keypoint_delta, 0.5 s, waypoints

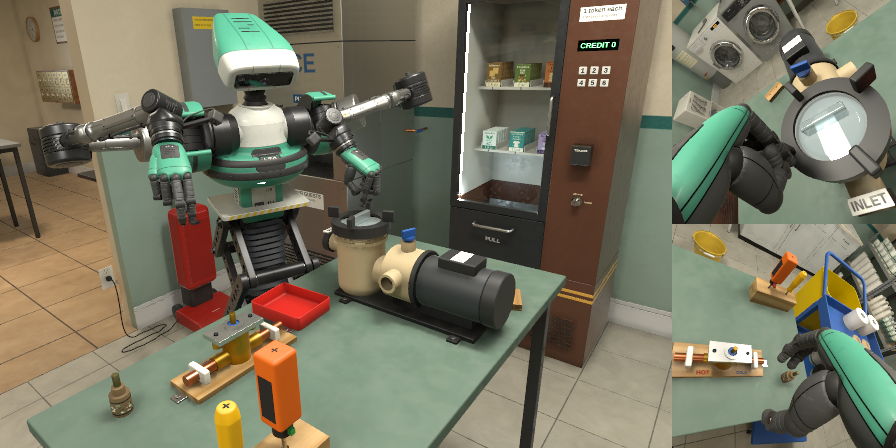R -306 279 890, -1 100 0, 34 0 -94, 59, tips 15 10 124, 24 84 126, 6 84 125, -10 40 66, -22 39 60. L 56 356 1166, 0 100 0, -84 0 54, 0, tips 21 -44 80, 18 -45 124, 6 -44 74, -10 -40 66, -22 -38 60. Base. Camera 573, -1 33 94, 100 4 0

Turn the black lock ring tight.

R500500499499501505502501496t500500500i500500500m500500500r500500500l501500500 L553502431500500500500500500t500500499i499495502m500500500r500500500l500500501 B500500500
